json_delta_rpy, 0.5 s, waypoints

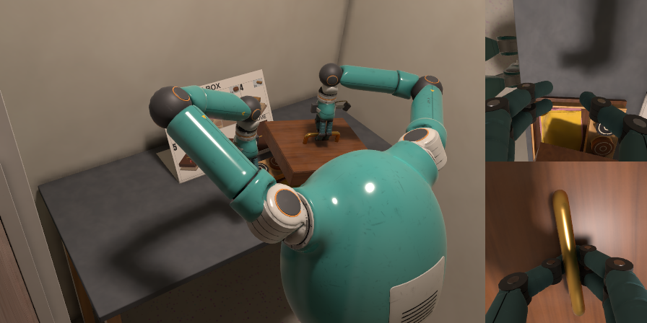R 424 -262 171, -1 -1 -100, -92 39 0, 0, tips 0 -1 142, 12 4 145, -12 4 144. L 379 79 183, 1 0 -100, 100 -1 1, 30, tips 0 24 146, 12 -23 147, -12 -23 147. Base. Camera -528 731 1145, 63 -45 -63, -55 -83 5

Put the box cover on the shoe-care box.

{"right": {"position": {"x": -5.1, "y": 83.8, "z": -14.7}, "rotation": {"roll": 0.1, "pitch": 0.2, "yaw": 21.3}, "thumb": {"thumb_x": 0.0, "thumb_y": 13.6, "thumb_z": -8.2}, "index": {"index_x": 0.0, "index_y": -12.6, "index_z": -6.5}, "middle": {"middle_x": 0.0, "middle_y": -12.1, "middle_z": -6.5}}, "left": {"position": {"x": -0.4, "y": 0.0, "z": 0.0}, "thumb": {"thumb_x": 0.0, "thumb_y": 0.1, "thumb_z": 0.0}, "index": {"index_x": 0.0, "index_y": -0.1, "index_z": -0.1}, "middle": {"middle_x": 0.0, "middle_y": 0.3, "middle_z": -0.1}}, "base": {"forward": 0.0, "left": 0.1, "turn_left": 0.0}}
